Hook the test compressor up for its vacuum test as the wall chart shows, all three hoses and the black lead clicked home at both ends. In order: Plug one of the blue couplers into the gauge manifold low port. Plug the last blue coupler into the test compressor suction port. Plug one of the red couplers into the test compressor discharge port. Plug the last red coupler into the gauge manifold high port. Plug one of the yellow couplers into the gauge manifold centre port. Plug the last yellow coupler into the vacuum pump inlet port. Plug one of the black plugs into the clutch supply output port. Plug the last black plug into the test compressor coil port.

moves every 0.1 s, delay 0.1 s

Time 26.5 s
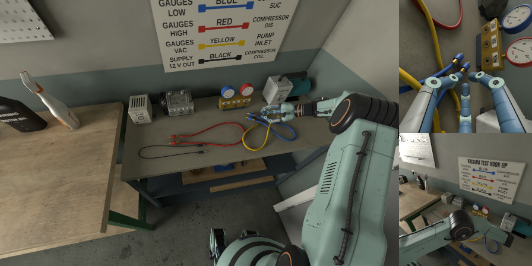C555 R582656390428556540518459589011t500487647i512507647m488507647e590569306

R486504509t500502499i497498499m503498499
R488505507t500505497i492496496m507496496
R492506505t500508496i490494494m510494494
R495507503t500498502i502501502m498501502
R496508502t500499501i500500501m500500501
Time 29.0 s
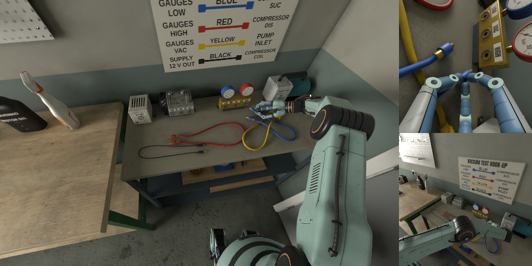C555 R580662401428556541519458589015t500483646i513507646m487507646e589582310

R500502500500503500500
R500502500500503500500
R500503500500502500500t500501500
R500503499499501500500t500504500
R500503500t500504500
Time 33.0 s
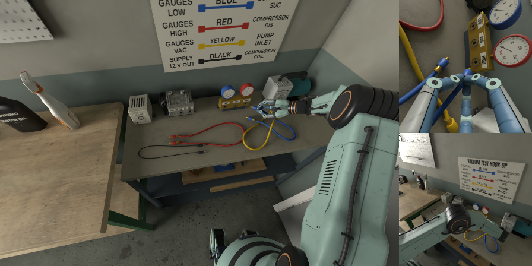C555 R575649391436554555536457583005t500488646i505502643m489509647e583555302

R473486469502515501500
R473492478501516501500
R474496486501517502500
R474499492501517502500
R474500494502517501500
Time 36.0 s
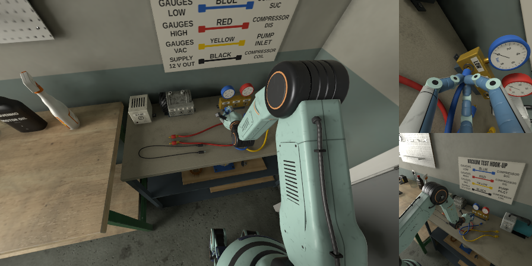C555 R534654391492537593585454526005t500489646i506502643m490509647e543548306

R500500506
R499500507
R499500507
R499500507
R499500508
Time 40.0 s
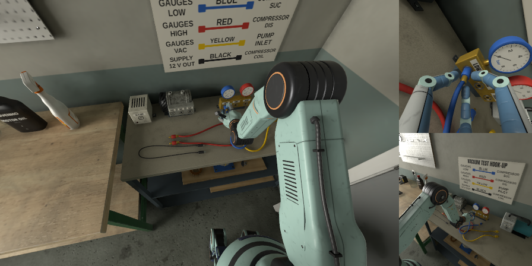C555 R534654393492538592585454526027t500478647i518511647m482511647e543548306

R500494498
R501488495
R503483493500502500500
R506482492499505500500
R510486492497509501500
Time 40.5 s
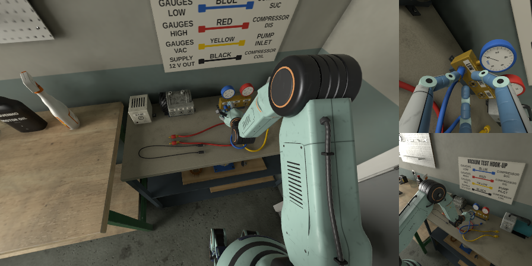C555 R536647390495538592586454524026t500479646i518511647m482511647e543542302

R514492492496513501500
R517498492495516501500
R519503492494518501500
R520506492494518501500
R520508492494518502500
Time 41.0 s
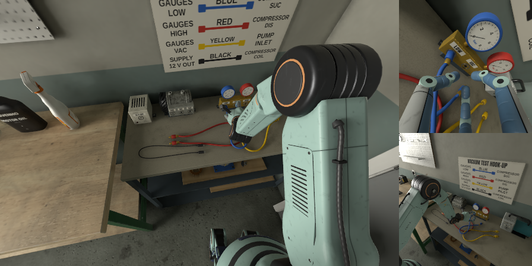C555 R546647385520547586590457502026t500479646i518511647m482511646e540537298

R519508492494518501500
R519509492494518501500
R516509493495515501500
R511507496496511501500
R506504498497506500500
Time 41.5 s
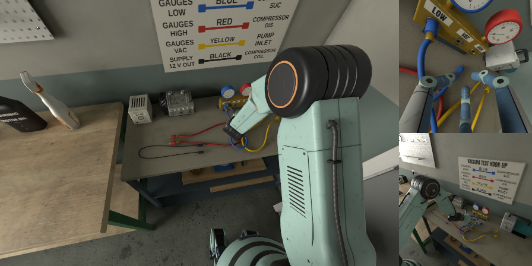C555 R555651381541555573589459480026t500479646i518511647m482511646e538538298

R503502499499503500500
hold
R500500500
hold
R501502502500498500500
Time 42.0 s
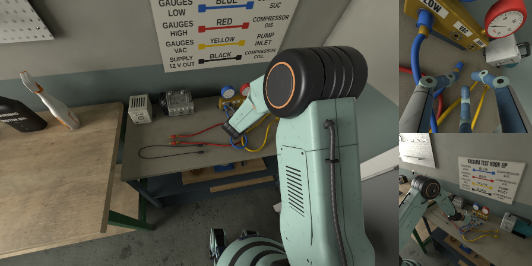C555 R556652381543556571589459479026t500479646i518511647m482511646e538539299

R503505506500496500500
R505510510500494500500
R507515514500492500500
R508516515500492499500
R506515511499495500500
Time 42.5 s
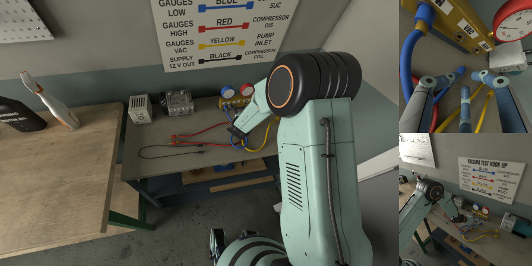C555 R559658387535556575590458489026t500479646i518511647m482511646e542544303

R504512507500497500500
R502510504
R501508502
R500505501
R500503500t500505500i496497500m504497500
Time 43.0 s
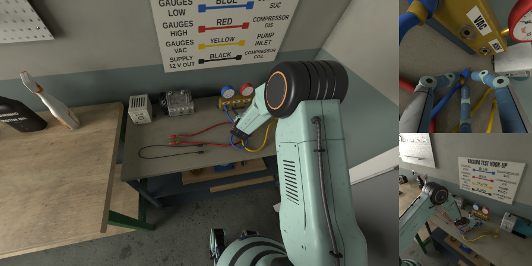C555 R560663389533556576590458491026t500479646i518511647m482511646e543548306

R500502500
R500502499t500505500i496497500
R500503499t500505500i495498500m504498500
Rt500505500i495498500m504498500
R499502499t500499500i495498500m500499500
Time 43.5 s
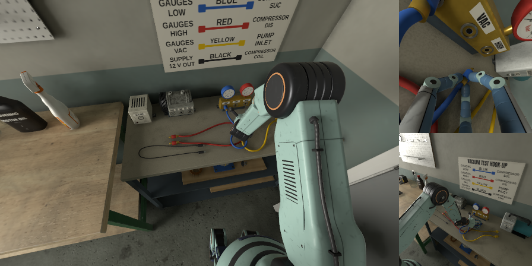C555 R560664389533556576590458491013t500486647i513507647m487509647e543549307

Rt500501499i498499499m502498499
R500502500t500505498i493496497m506495497
Rt500509497i489494494m510493495
Rt500510496i487493493m512492493
hold
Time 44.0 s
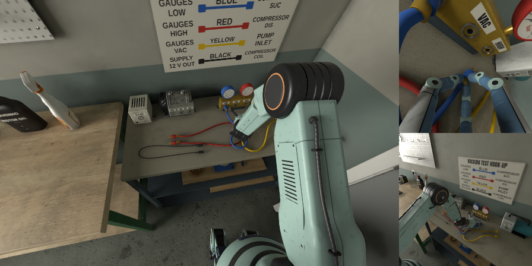C555 R560664389533555576590458491011t500488646i512507647m488509647e543549307

hold
R500497499
R500491498
R499484497
R498479496
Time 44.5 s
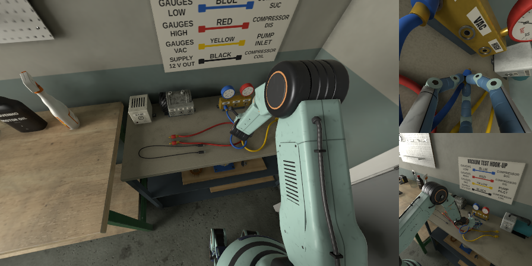C555 R559660388533555576590458491006t500488646i505504644m489509646e543546305

R498482496t500507497i497497498m509492495
R499487498t500506498i498498499m507493496
R500493499t500506497
Rm508493496
hold
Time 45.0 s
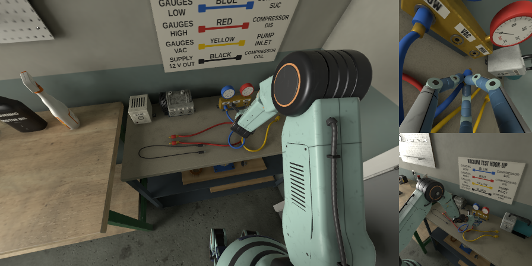C555 R559654387533556576590458491006t500488647i506503644m489509647e543541301

hold
R495495497500499500500t500510495i494496496m511491493
R488489494500498500500t500511495i492495495m513490492
R479480489501497500500
R471474484501496500500
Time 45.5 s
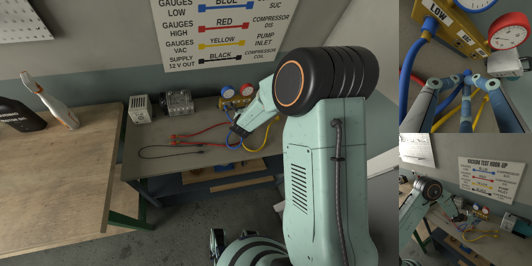C555 R554649384531555577591458493005t500488647i505503644m489509647e541537297

R466472483501494500500
R463477483502491500500t500512494i491495494m514489491
R458485485503489500500t500513493i490494493m516488490
R454493488503486500500t500515492i488493492m518487488
R453498489503485500500i487492491
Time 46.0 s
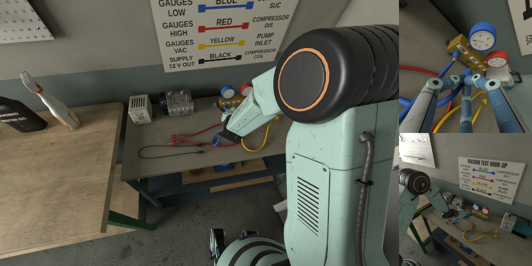C555 R532639376517551584590458508005t500488646i505503644m489509646e534528288

R452500489504484500500
R451501489504484500500m518486488
R451503490504484500500
R454508494503486500500
R457515498503489500500t500513493
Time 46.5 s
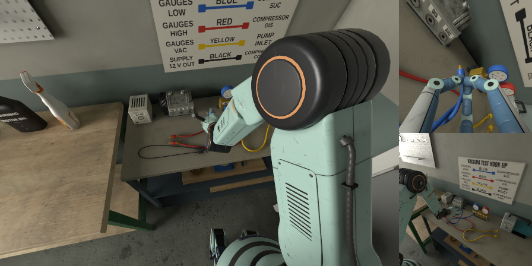C555 R505640371492546589584456530000t500491645i502500642m496507644e526531288

R460523504502492500500
R469523506501495500500t500503501i503503505m498496503
R486513503i503503505
R498503500500499501500t500504500i502502504m500495501
Rt500504498i501500501m504496498
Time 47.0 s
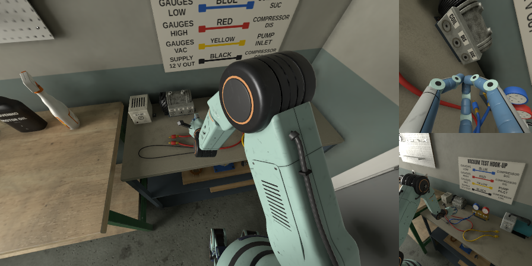C555 R492648372485544589582455536001t500491648i505503646m491505648e519539293

Rt500506497i497498498m507496496
hold
R500498500m506497497
R503493499t500499498i502501499m501500498
R506485498499500500500t500492499i509505500m494504499
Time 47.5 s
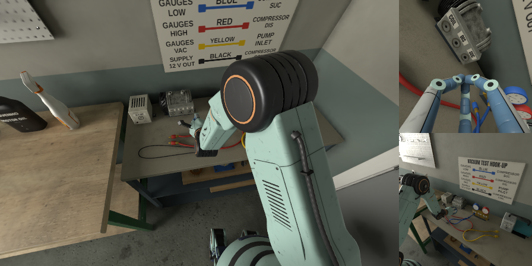C555 R493647372485544589582456536000t500491647i505503646m492504647e520538293

R510474497498500499500t500488500i513507501m490506500
R516467496497500499500m490506500
R523468496496500499500
R529475497496500499500
R537484498496500499500
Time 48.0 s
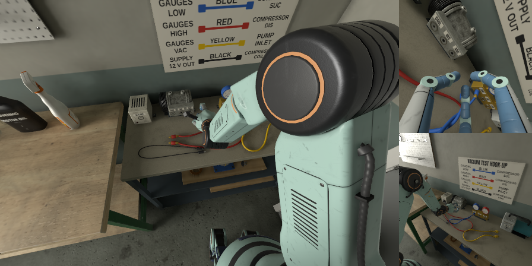C555 R503632370485549586581456539025t500480647i518510647m482510646e531524281

R542491498496499499500
R544495498496500499500
R545497498496500499500
R543497498496500499500
R538497498497500499500
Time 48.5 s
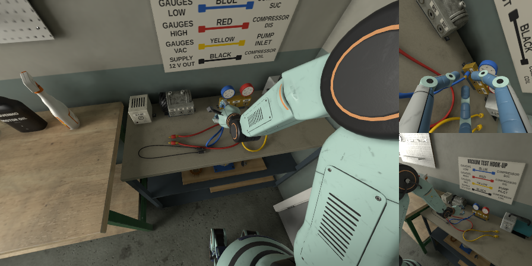C555 R526629369485555582580458543025t500480647i518510647m482510646e543518275

R527498499498500500500
R516499500498500500500
R507499501
R502500500
hold
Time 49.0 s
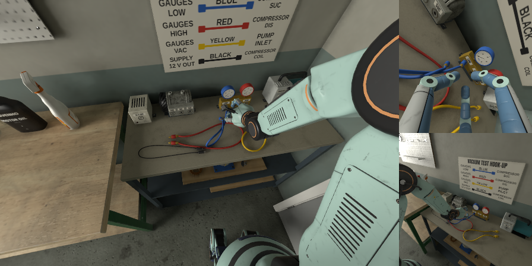C555 R535628368485557581580459544025t500480647i518510647m482510646e547517274

R500500500
R498501501
R495505505498501500500
R491512510496502499500
R485518516495504499500
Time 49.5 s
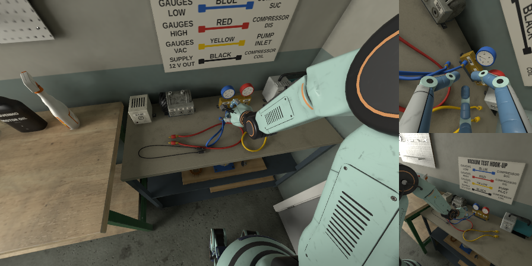C555 R533631371487560579581460544025t500480647i518510647m482510646e546519276

R481524519493505499500
R479526520492505499500
R479526521493504499500
R481525520493504499500
R484524518494504499500
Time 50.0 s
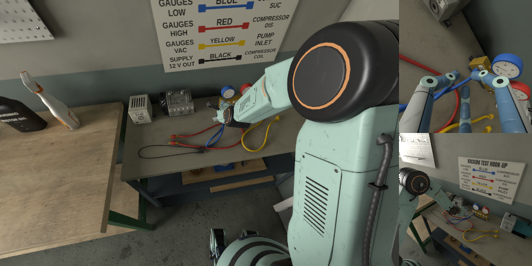C555 R522645382495570571583464542025t500480647i518510647m482510646e538529289

R491522513496503500500
R498518508
R504513504499500500500
R508509502
R510507500
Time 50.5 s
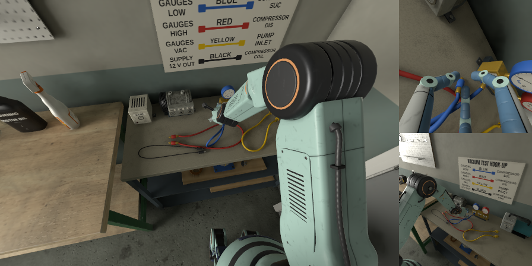C555 R522654386497573568584466541025t500480647i518510647m482510646e536536296

R511506499
R511505499
R510504499m499501501
R508504499
R505503499m496501502
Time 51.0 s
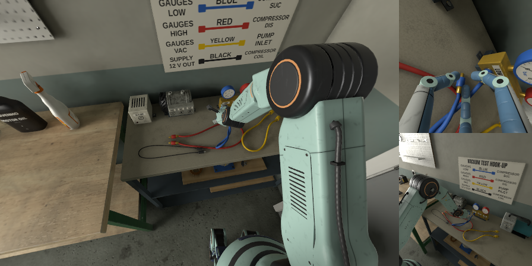C555 R527657385496573568584466541023t500480647i518510647m485510646e538537297

Rm495501502
Rm494501502
Rm494501502
R501500500m493502502
hold
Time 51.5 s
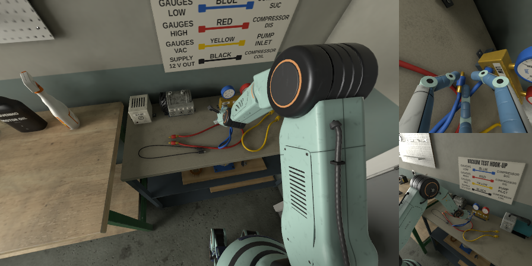C555 R527657385497573568584466541024t500479647i518510647m484510647e539537297

R502500500501500500500
R504501499503499500500m493502501
R506502498505497501500
R508502498507496501500
R509502498508496501500
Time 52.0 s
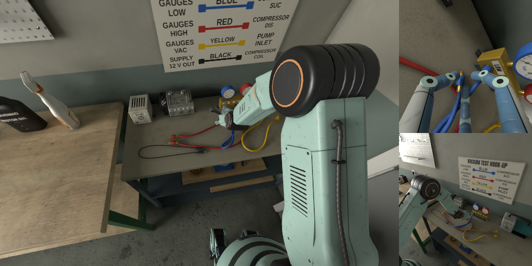C555 R530657385494568573583463542025t500480647i518510647m482509646e541538298

R507504498506497501500m494503502
R505505499504498501500
R504505500m494504502
R503505500m493504502
hold
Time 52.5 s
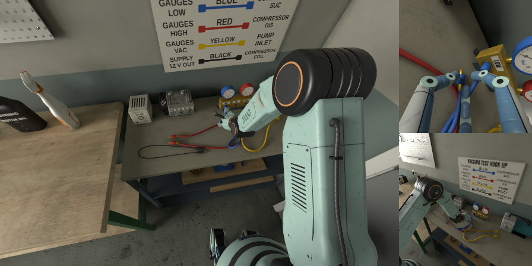C555 R532659385490563577582461542024t500479647i518510647m484510645e542540300

Rm491503503
Rm490503504
Rm489503504
R500501500m488503504
R499499501
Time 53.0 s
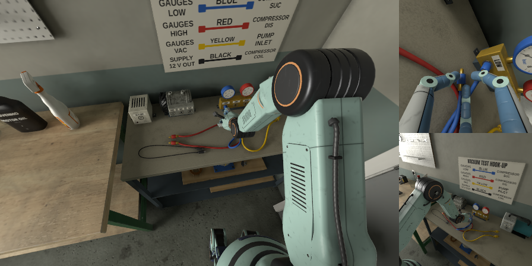C555 R532659385490563577582461542024t500479647i518510647m484511646e542540300

R497497501m487503503
R493494501
R490491500500501500500
R488488499499503500500
R486486498498504500500m498502501
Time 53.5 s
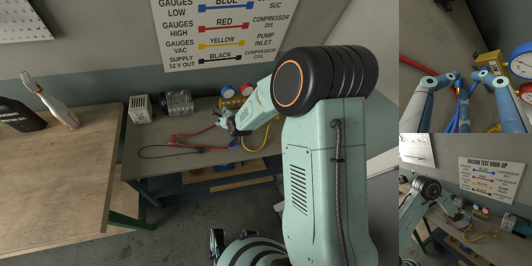C555 R527655384492564576583461541032t500479647i518510647m472512649e540537298

R486484497498505500500m503501500
R488483493497506500500m505500499
R494482486497507500500m508498498
R499482480497506500500m507497498
R503486477497504500500
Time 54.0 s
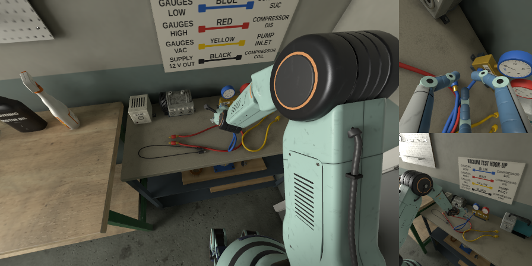C555 R523646378500568574587463533028t500479647i518510647m479512648e536529289

R505490476498503500500m503499499
R506494476499502500500
R505497477
R504500482
R503500489
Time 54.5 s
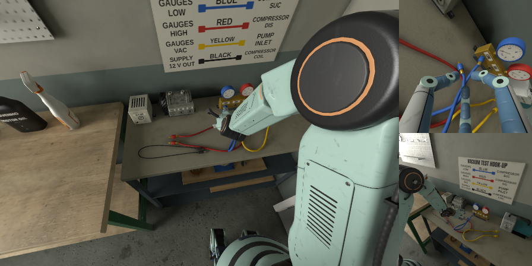C555 R526643366502569573588464531026t500479647i518510647m481511647e537523281

R502500495
hold
hold
R505502503500496500500
R510504505500492500500
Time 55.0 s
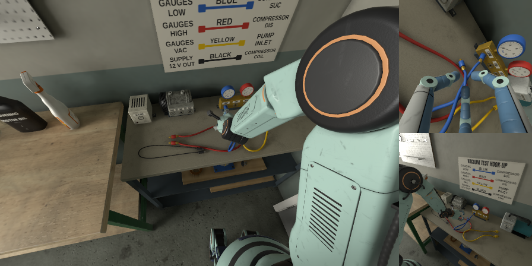C555 R527643365501569572587464534026t500479647i518510647m481511647e539523281

R517505507501488500500
R521506508501485500500
R521508508500484500500
R518509508500486500500
R511511506500491500500
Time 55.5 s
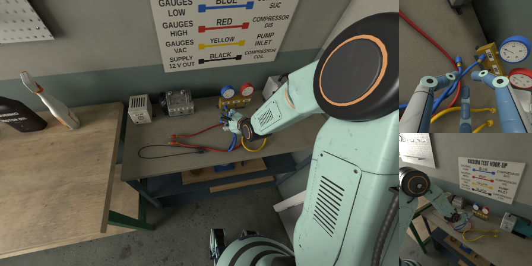C555 R536647369483568571576464554026t500480647i518510647m481511647e548526286

R504513504500496500500
R500514503
R499513503
R499511503
R499507502
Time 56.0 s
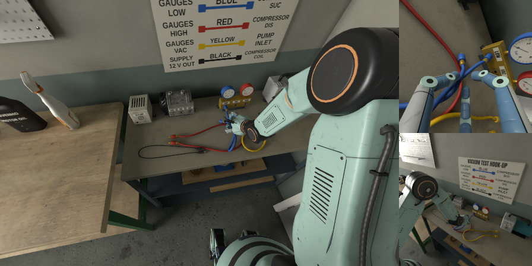C555 R537653371480568570574464557026t500480647i518510647m481511647e549531292

R500504501
hold
hold
hold
hold
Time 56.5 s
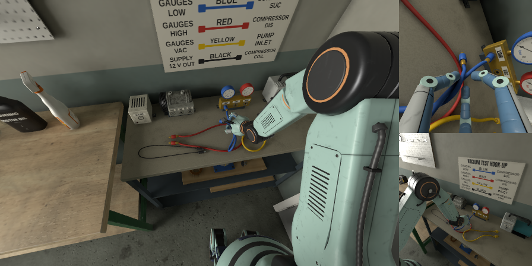C555 R537654371480568570574464556026t500480647i518510647m481511647e549532293

R500501499500499500500t500506500i495497500m504497500
R500501498
R500501498t500506500m504497500
R500501499t500506500i495497500m505498500
R500501499t500506500i495497500m505498500
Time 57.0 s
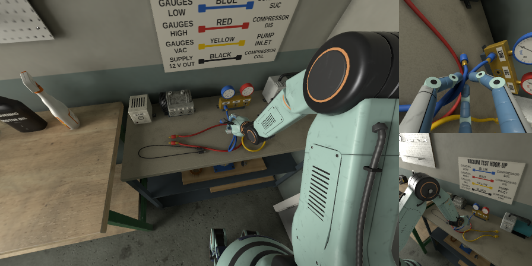C555 R537655371479568570574464557014t500486647i513508647m486508647e549532293

R501501499t500506500i495497500m505497500
Rt500507499i495497499m506496499
R500500500t500508499i495497500m507496499
Rt500505498i495497499m503498498
Rt500504498i494497499
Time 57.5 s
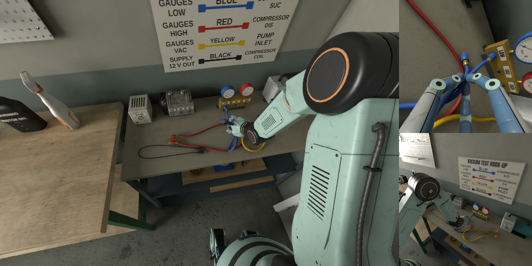C555 R537655370479568570574464557008t500489649i508505648m487508649e550532293

Ri495497499
Rt500510496i494496497m509494496
Rt500513494i490494493m514492493
Rt500515493i489493492m516491492
R497500501501498500500t500515493i487491491m517490491
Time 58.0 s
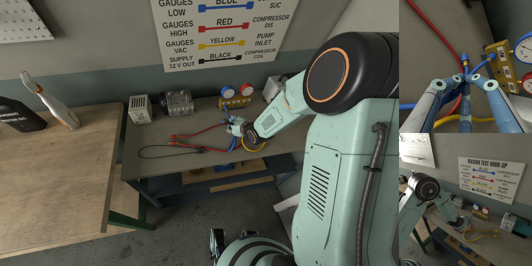C555 R537655370479568570574464557006t500490649i506505648m488508648e550532293

R493499503501495500500t500515493i486491491
R488499505501492501500m517489491
R484500506501491501500t500515492
R483502506502490501500
R482505506502489501500
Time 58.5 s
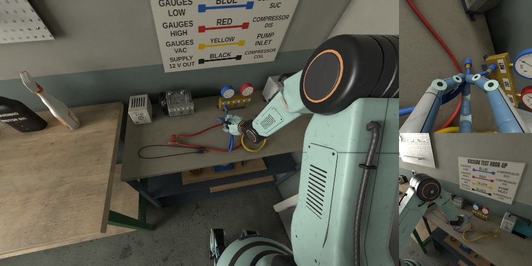C555 R530655373469566568565463566005t500491649i506506648m488508648e549534295

R483507506502489501500
R484507506501490501500
R487506505501492501500
R490505503501494500500
hold
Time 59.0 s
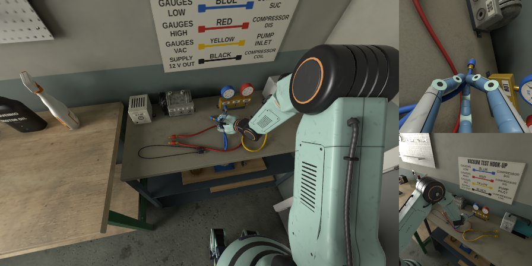C555 R522658376458564564554461575005t500491649i506506648m488508648e549539299

hold
hold
hold
R498499497499499501500t500517491i484488488m520487488
R497496496500498501500t500518490i483488487m520487487
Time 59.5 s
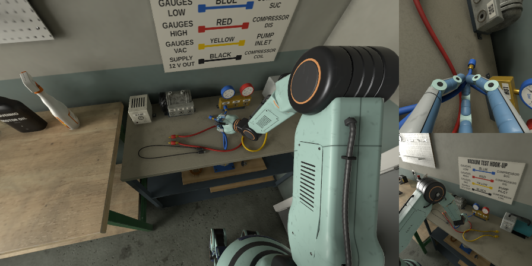C555 R522658376457564564553461575005t500491649i506506648m488508648e549539299

R497493494500497500500
R497490492500496500500
R497489491500495501500
R496489492500495501500
R495490494500496501500
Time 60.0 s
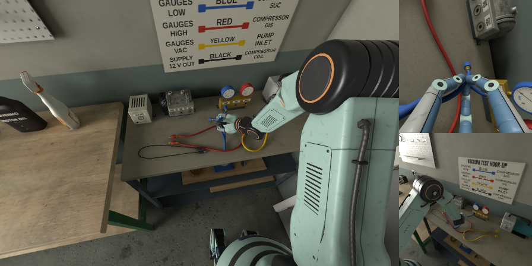C555 R521652372452563561548461578005t500492648i506506647m488508648e550535296

R492493495499496501500
R491494497500496501500
R490496498500496501500
R490497499500496501500
R490497499501496501500
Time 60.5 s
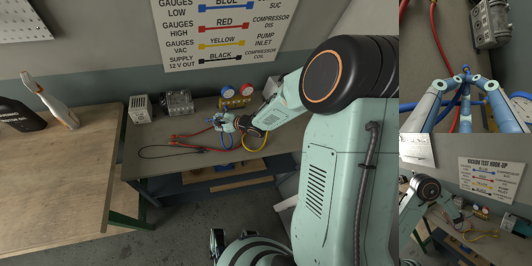C555 R515649371447562557543461582005t500492648i506506647m488508648e549533294

R492498499
R494499499500498500500
R497499500
hold
hold
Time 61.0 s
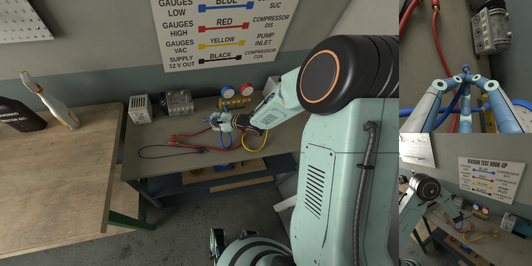C555 R513649370445562556540461583005t500492648i506506647m488508648e548533294

hold
R498502499
R496504498
R493506497
R492508496500501500500
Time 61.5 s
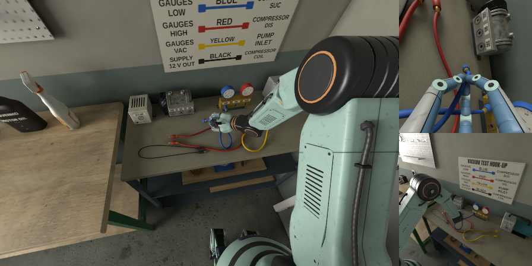C555 R511650370445562556540461583005t500492648i506506647m488508648e547534295

R494510496500502500500
R496511496499503499500
R498512497499503499500
R500512498499504499500
R501510498499504498500
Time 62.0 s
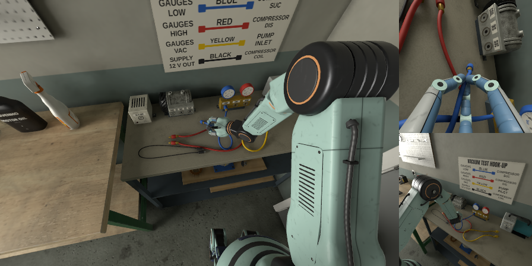C555 R509656368448563558544462581005t500492648i506506647m488508648e545537298

R500507498
R500504499
hold
R500500500500501500500
hold
